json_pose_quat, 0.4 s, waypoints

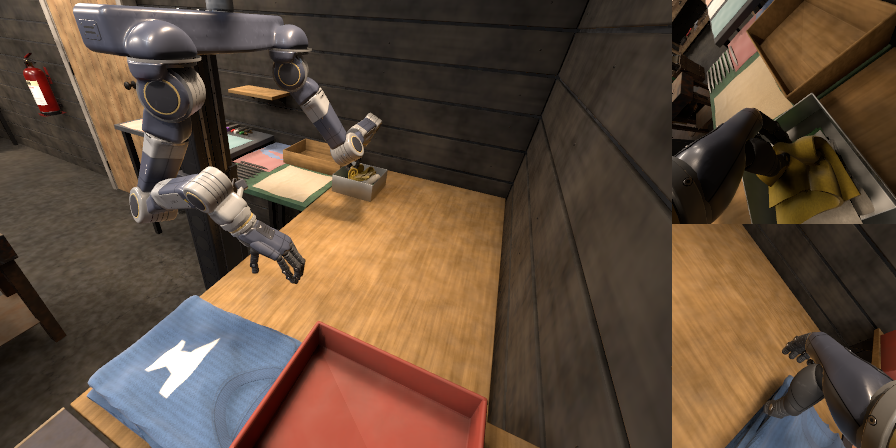R 332 -235 983, 0 0 -100, 90 43 0, 80, tips 15 -1 124, 21 94 125, 4 94 125, -13 95 122, -27 92 108. L 160 600 890, 21 1 -98, 98 0 21, 4, tips 9 -39 123, 21 -57 125, 4 -60 126, -13 -54 122, -27 -55 109. Base. Camera 674 -651 1469, -36 75 -55, 89 46 5
{"right": {"position": [0.332, -0.235, 0.983], "rotation": [0.001, -0.535, -0.845, 0.001], "gripper": 0.080, "thumb": [0.015, -0.001, 0.124], "index": [0.021, 0.094, 0.125], "middle": [0.004, 0.094, 0.125], "ring": [-0.013, 0.095, 0.122], "little": [-0.027, 0.092, 0.108]}, "left": {"position": [0.160, 0.600, 0.890], "rotation": [0.073, 0.703, 0.703, 0.077], "gripper": 0.004, "thumb": [0.009, -0.039, 0.123], "index": [0.021, -0.057, 0.125], "middle": [0.004, -0.060, 0.126], "ring": [-0.013, -0.054, 0.122], "little": [-0.027, -0.055, 0.109]}, "base": [0.000, 0.000, 0.000]}

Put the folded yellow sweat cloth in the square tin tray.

{"right": {"middle": [0.004, 0.095, 0.125], "little": [-0.028, 0.095, 0.107]}, "left": {"position": [0.157, 0.600, 0.887], "rotation": [0.025, 0.707, 0.706, 0.026], "gripper": 0.028, "thumb": [0.016, -0.024, 0.124], "index": [0.021, -0.068, 0.125], "middle": [0.004, -0.067, 0.125], "ring": [-0.012, -0.067, 0.121], "little": [-0.028, -0.067, 0.109]}}
